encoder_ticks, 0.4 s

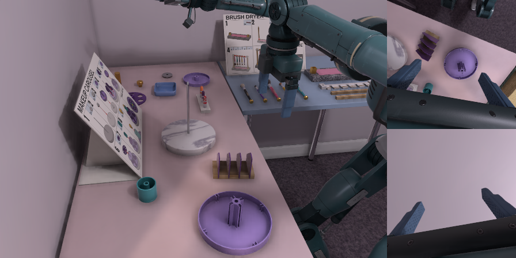R joints 116 76 -106 78 -11 4 -57, 636 -518 1234, 98 10 16, -14 95 29, 110. L joints 114 2 -88 79 -67 97 -102, 411 -66 1068, 0 0 -100, 0 100 0, 110. Torso joints 331. Base. Camera 769 536 1441, -21 -80 -56, -97 26 0
3371,2911,841,2931,1924,2099,1397,110,3344,2074,1043,2946,1287,3151,892,110,331,0,0,2048

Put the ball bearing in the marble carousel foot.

3506,2872,684,2845,1775,2366,1464,110,3345,2074,1044,2945,1288,3152,892,110,330,0,0,2048
